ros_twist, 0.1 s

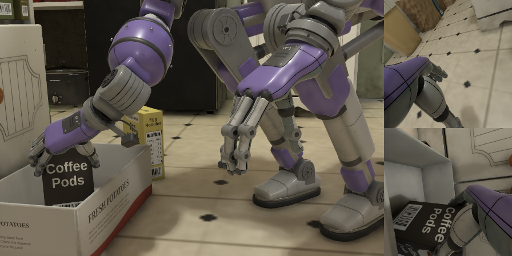R 488 -225 144, -19 -62 -77, 96 -29 0, 94, tips 16 -8 124, 21 103 125, 4 100 126, -13 100 122. L 380 220 254, 0 0 -100, -100 0 0, 96, tips 15 12 123, 21 -106 124, 4 -106 125, -13 -107 122. Camera 764 622 413, -55 -81 -22, -82 57 -2

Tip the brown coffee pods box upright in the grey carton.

right_twist: {linear: {x: 0.006, y: 0.021, z: -0.042}, angular: {x: -0.31, y: 0.07, z: 0.17}}
right_gripper: {position: 0.079}
right_thumb: {thumb_x: 0.000, thumb_y: 0.000, thumb_z: 0.000}
right_index: {index_x: 0.000, index_y: 0.000, index_z: 0.000}
right_middle: {middle_x: 0.000, middle_y: 0.000, middle_z: 0.000}
right_ring: {ring_x: 0.000, ring_y: 0.000, ring_z: 0.000}
left_twist: {linear: {x: 0.000, y: 0.000, z: 0.000}, angular: {x: 0.00, y: 0.00, z: 0.00}}
left_gripper: {position: 0.096}
left_thumb: {thumb_x: 0.000, thumb_y: 0.000, thumb_z: 0.000}
left_index: {index_x: 0.000, index_y: 0.000, index_z: 0.000}
left_middle: {middle_x: 0.000, middle_y: 0.000, middle_z: 0.000}
left_ring: {ring_x: 0.000, ring_y: 0.000, ring_z: 0.000}
